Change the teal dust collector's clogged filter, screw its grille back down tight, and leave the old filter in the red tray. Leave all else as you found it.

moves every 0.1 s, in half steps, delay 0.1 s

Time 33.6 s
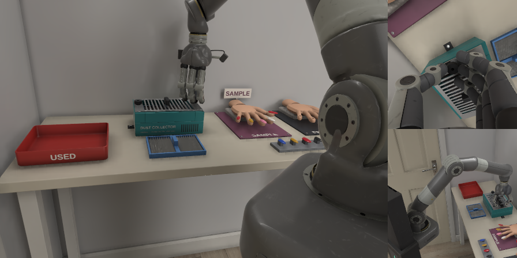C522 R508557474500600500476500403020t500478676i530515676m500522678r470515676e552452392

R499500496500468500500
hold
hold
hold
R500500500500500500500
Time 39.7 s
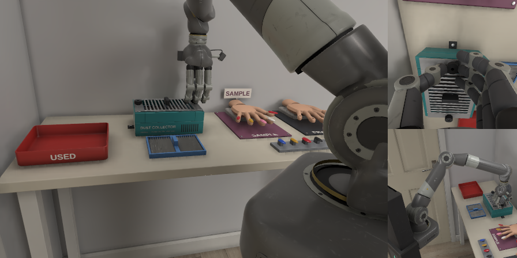C522 R508557474500600500542500409021t500478676i530515677m500522679r470516677e510462379

R502498499500400500500
R501500497500400500500i500499500m500492498r500499500
R502500499500400500500
R502498499501400502500r500499500
R502500499501398502500i500499500
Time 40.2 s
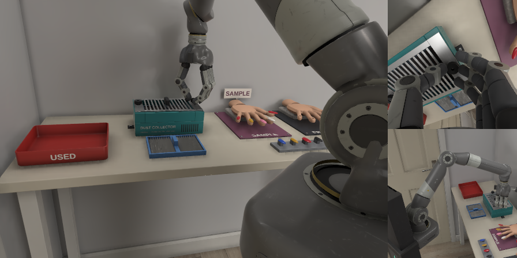C522 R508557474500600500599500484021t500478675i530514677m500522679r470515676e519456381

R502500499500398500500
R502500499500400500500
R502500499500400500500
R502500499500400500500
R500500500500400500500
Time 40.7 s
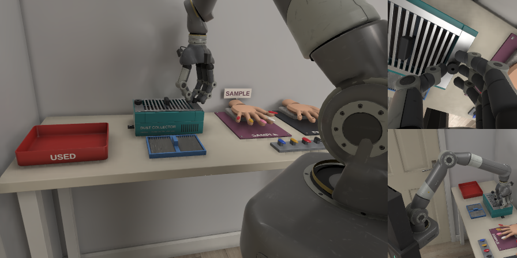C522 R508557473500600500568499573021t500478675i530513677m500522679r470514676e528453383

R501500502498400501500
R501500502498400501500m500490497r500499500
R500500500500400500500
R500500500500400500500
R500500500500398500500
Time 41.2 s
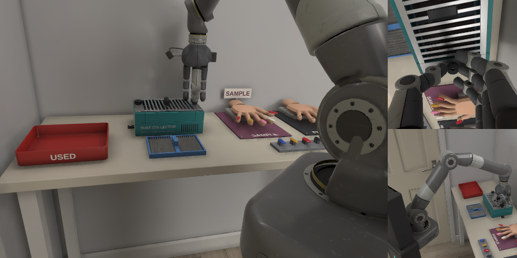C522 R508557473500600500488500599021t500478675i530513676m500522679r470514676e534451385

R500500500498398501500
R500500500498400501500
R500502500500400500500
R499500498500400500500
R499500498500400500500
